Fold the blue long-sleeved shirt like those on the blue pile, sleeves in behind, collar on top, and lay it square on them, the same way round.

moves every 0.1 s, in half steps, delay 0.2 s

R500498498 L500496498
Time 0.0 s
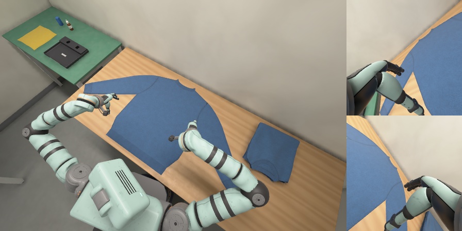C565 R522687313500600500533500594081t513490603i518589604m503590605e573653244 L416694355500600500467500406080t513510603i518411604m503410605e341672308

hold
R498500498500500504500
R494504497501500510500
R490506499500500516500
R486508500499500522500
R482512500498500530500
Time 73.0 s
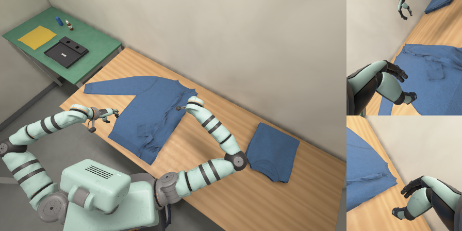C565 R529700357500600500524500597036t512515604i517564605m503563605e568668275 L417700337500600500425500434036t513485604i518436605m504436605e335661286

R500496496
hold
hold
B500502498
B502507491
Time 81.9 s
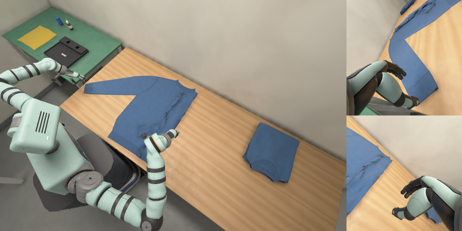C565 R498692306500600500569500572036t512515604i517564605m503563605e480678221 L325740431500600499401500487056t513495604i518426605m504426605e267671372

L496548498e510512519
L498542500e508510515
L498532498
L498522498
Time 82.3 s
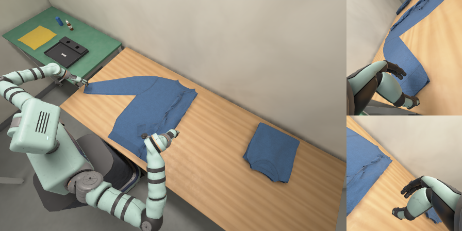C565 R498692306500600500569500572036t512515604i517564605m503563605e480678221 L324752431500600499400500491056t513495604i518426605m504426605e268674376

L500510498
hold
hold
L498502498
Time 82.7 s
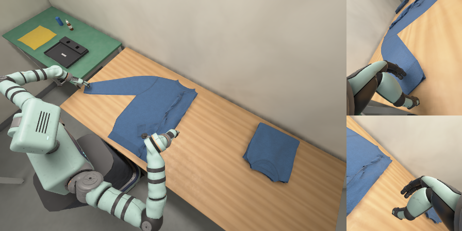C565 R498692306500600500569500572036t512515604i517564605m503563605e480678221 L325757431500600500400500491056t513495604i518426605m504426605e269676378

L498508498
L500510498e510492515
L500510498e516478520
L498506498e512484516
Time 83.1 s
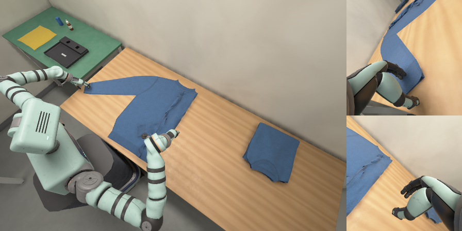C565 R498692306500600500569500572036t512515604i517564605m503563605e480678221 L325758431500600500400500491056t513495604i518426605m504426605e270676378

hold
R500496498 Lm500500501
hold
Lt500495500i500504500m500503501
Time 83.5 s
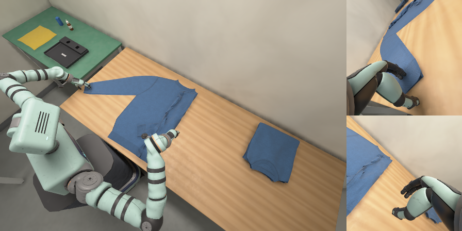C565 R498692306500600500569500572036t512515604i517564605m503563605e480678221 L325760431501600500400501491056t513495604i517426605m504426604e271673381

L500500498t500493500i500506500m500505500
L502500498
L504500500t500494500i500506500m500505500
L504500500i500505500m500505500
L502500498t500496500i500505500
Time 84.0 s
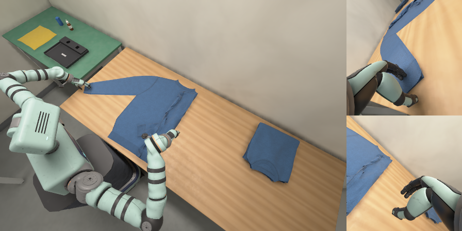C565 R499692306500600500569500572036t512515604i517564605m503563605e480678221 L325760431501600500400501491047t513490604i517430605m503429605e271673381

L502500498t499497500i500505500m500504500
L504500500t499497500m500504500
L504500498t500497500i500505500m500504500
L502500498t500497500i500504500m500504500
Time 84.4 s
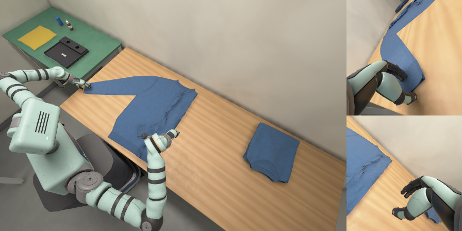C565 R499692306500600500569500572036t512515604i517564605m503563605e480678221 L326760431501600500400501491038t513485604i517435605m503434605e272673381

L502500498t500497500i500504500
L504500498t500497500i500504500m500504501
L504500498t500497500i500504500
L504500498t500496500i500504500m500504500
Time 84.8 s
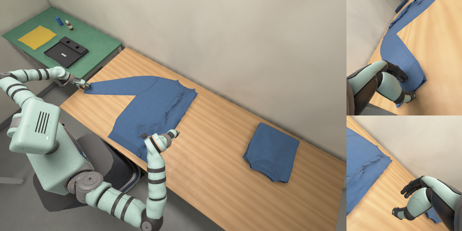C565 R499692306500600500569500572036t512515604i517564605m503563605e480678221 L328760431501600500400501491031t513482604i517439605m504438604e273673382

L504500498i500504500m500504500
L504500498t500496500m500504500
L502500498t500496500i500503500m500504500
L502500498t500496500i500503500m500504500
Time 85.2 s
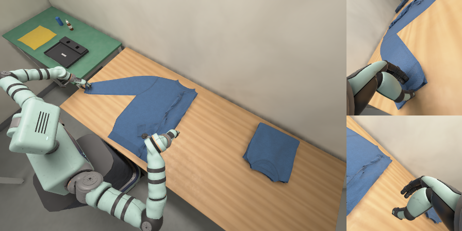C565 R499692306500600500569500572036t512515604i517564605m503563605e480678221 L329760431501600500400501491022t513479604i517444605m504443605e273672383

L504500498t500496500i500503501m500504501
L504500498t500496500i500503501m500504501
L504500498t500496500i500503501m500504501
Lt500496500i500504500m500504500
